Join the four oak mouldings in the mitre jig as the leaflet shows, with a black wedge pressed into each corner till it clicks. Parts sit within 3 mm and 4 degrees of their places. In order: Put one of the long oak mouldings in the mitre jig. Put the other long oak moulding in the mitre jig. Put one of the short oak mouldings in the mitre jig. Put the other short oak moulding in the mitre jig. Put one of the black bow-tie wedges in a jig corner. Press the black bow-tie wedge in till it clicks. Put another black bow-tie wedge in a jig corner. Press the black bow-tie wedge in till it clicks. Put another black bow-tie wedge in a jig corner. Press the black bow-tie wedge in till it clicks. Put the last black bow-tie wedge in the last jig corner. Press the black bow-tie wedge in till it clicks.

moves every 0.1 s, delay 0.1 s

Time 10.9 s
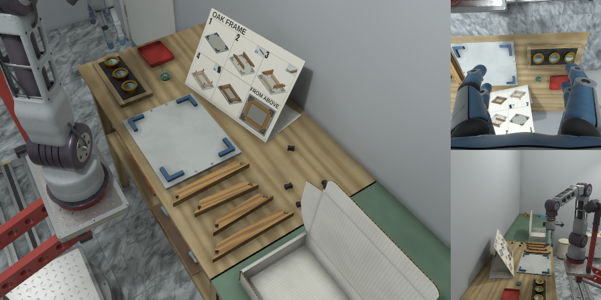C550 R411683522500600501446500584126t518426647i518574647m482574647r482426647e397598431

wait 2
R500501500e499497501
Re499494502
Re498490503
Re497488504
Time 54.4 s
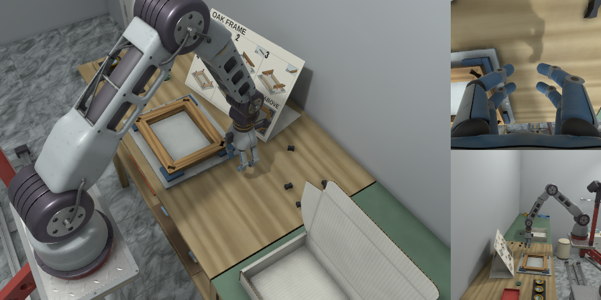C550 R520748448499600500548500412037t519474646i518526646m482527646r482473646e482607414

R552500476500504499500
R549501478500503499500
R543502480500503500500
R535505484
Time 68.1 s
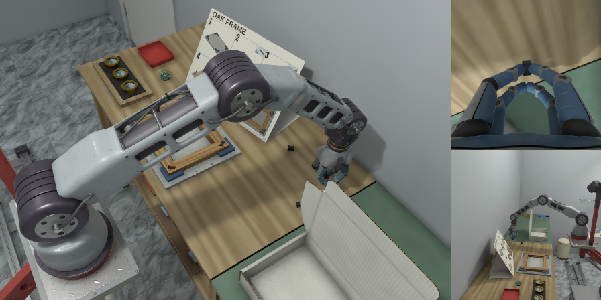C550 R575748435501600500598499520003t518492647i518511647m482506646r482495645e505628403

R441500507500482500500
R437499507500480500500
R436500507500480500500
R436500507500480501500
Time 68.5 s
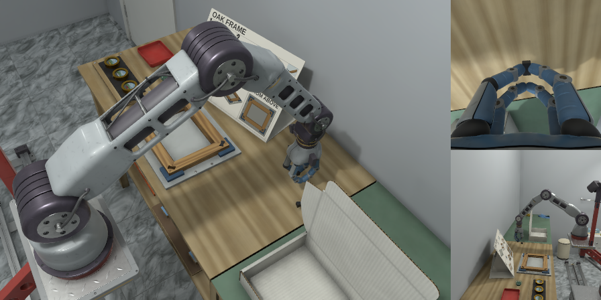C550 R551748437501600500590499544003t518492647i518511647m482506646r482495645e494614406

R437500507500480501500
R437499507500480501500
R437499507500480501500
R437500507500481501500
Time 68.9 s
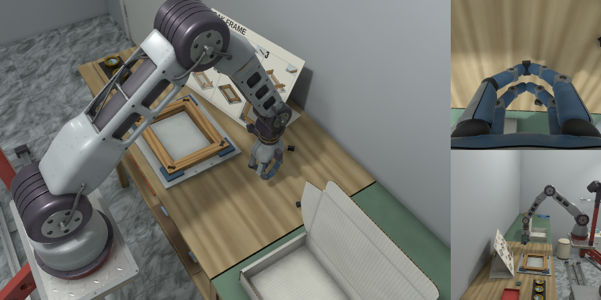C550 R526747440501600500574499567003t518492647i518511647m482506646r482495645e483605410

R437500507500481500500
R436500507500480500500
R437500507500480501500
R438500507500480501500
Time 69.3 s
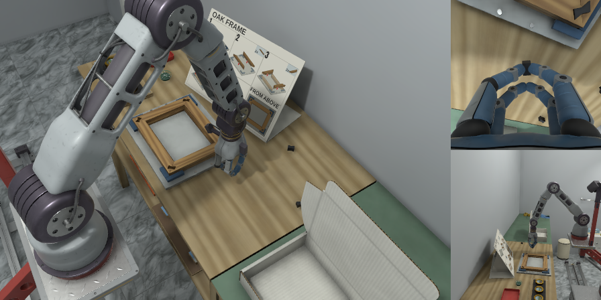C550 R497748443501600500550499587003t518492647i518511647m482506646r482495645e470599416

R439499507500481501500
R444499506500483501500
R454501505500486501500
R470505503500490500500
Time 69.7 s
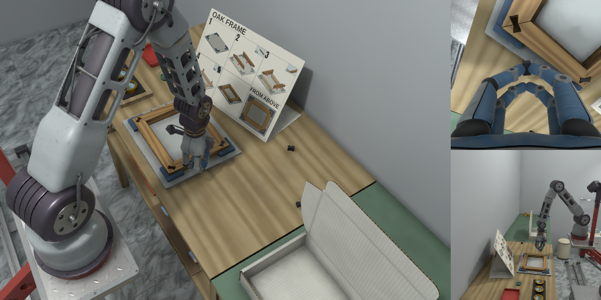C550 R474748445500600500528500596003t518492647i518511647m482506646r482495645e458595421

R483509502500494500500
R493508501
hold
Rt501512495
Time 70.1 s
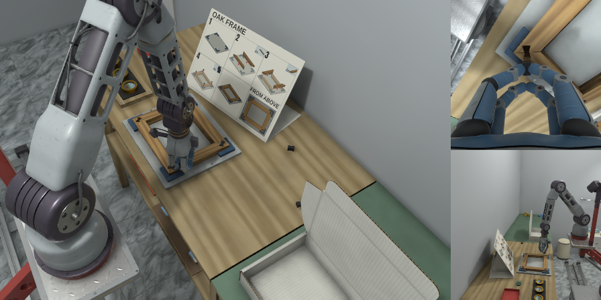C550 R470750446500600500523500597003t518492647i518511647m482506646r482495645e457597424

hold
hold
R495501501
R490502502
